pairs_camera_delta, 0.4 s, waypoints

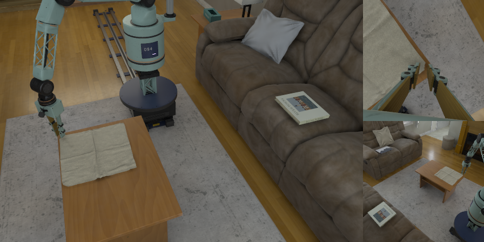R -727 70 1696, -2 75 67, -92 -28 29, 24. Base. Camera 1688, 1 -75 -67

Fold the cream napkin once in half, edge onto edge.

position x=-2 y=+15 z=+13 rotation rx=-0.1 ry=+0.0 rz=+0.1 grip=-1
